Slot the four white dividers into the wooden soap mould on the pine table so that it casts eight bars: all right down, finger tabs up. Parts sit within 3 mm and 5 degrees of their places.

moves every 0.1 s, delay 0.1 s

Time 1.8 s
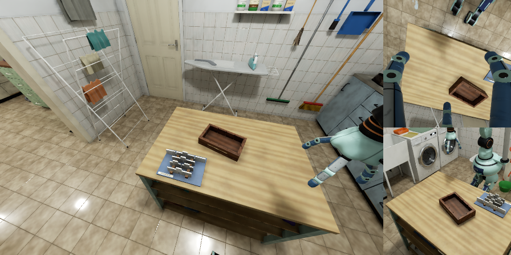C544 R598588299500600500411500545142t500418647i571541647m429541647e554511226

hold
B501501504
B503504515
B506507529
B509511543
B511514555
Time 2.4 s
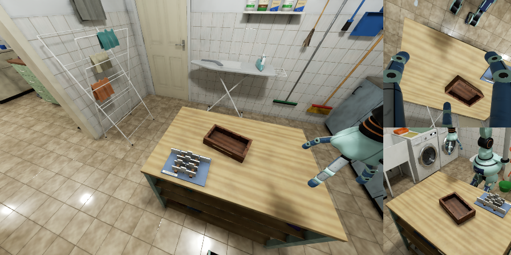C544 R598588299500600500411500545142t500418647i571541647m429541647e554511226

B513516564
B514518569
B514519572
B514519573
B514518569
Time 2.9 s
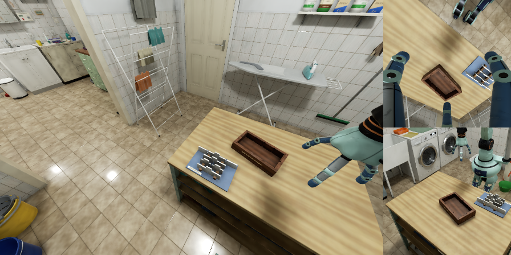C544 R598588299500600500411500545142t500418647i571541647m429541647e554511226

B512516561
B511513553
B509510543
B506507528
B502504513
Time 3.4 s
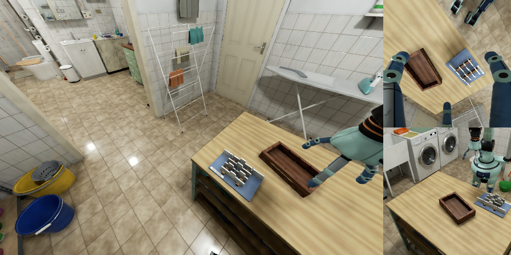C545 R598588299500600500411500545142t500418647i571541647m429541647e554511225

hold
hold
hold
hold
hold
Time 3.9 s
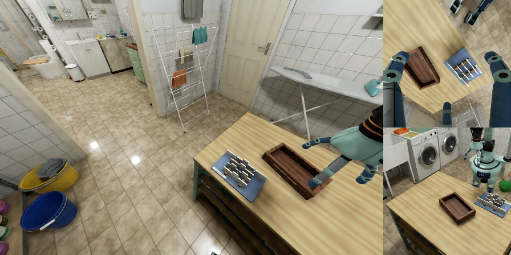C544 R598588299500600500411500545142t500418647i571541647m429541647e554511226

hold
R496507504500507500500t500502500i498499500m502499500
R492515508500514500500t500512500i490494500m510494500
R489519511500517500500i490494500m510494500
R488519511500518500500t500510499i491495499m509495499
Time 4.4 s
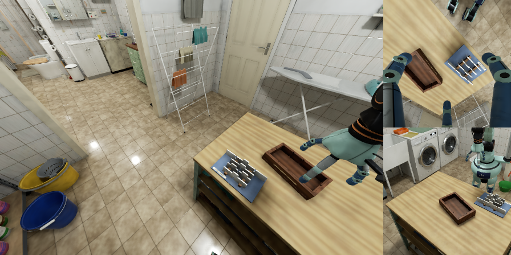C544 R596592302500600500417500556132t500426647i564537647m436537647e554511227

R488519511500519500500t500506499i491495499m509495499
R489519511500518500500t500505500i490495500m510495500
R489520512501518500500t500505500i489494500m511494500
R489519512501519500500t500507500i489494500m511494500
R488519511500519500500t500508500i490494500m510494500
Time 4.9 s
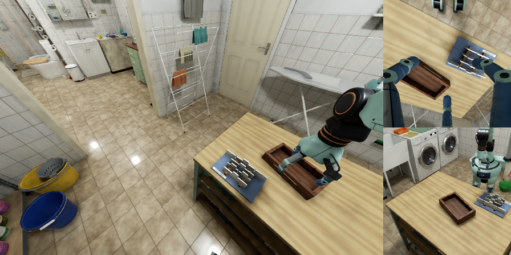C544 R589604309500600500445500584098t500438646i547527647m453527647e556513233

R488520511500518500500t500509500i490494500m510494500
R489519511501518500500t500509500i490494500m510494500
R489520511501519501500t500509500i490494500m510494500
R488519511500518501500t500508500i490494500m510494500
R488519511500518500500t500512500i490494500m510494500
